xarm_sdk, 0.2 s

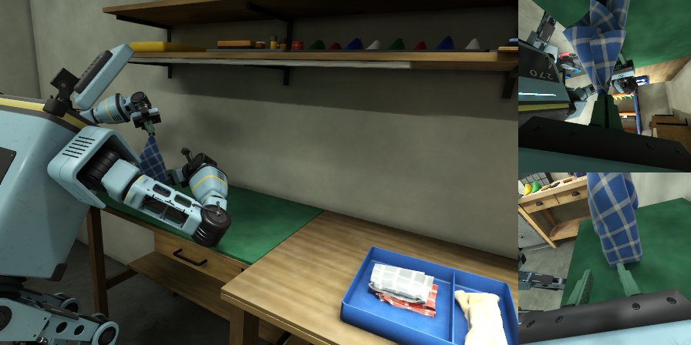R 446 -128 103, -1 87 -50, 100 0 0, 44. L 492 8 283, -42 -74 -53, 75 -61 25, 3. Base. Camera -477 -1053 513, 84 47 -27, 50 -86 5
right.set_servo_cartesian([445.6, -127.9, 102.7, -179.7, -59.9, 90.0])
right.set_gripper_position(337)
left.set_servo_cartesian([492.1, 8.1, 283.3, 154.9, 54.3, 30.2])
left.set_gripper_position(21)
base.move(0.0, 0.0, 0.0)

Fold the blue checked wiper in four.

right.set_servo_cartesian([445.5, -127.3, 102.7, -179.7, -59.9, 90.0])
left.set_servo_cartesian([498.7, 29.9, 262.3, 154.9, 54.1, 30.2])
left.set_gripper_position(0)
base.move(0.0, 0.2, 0.0)
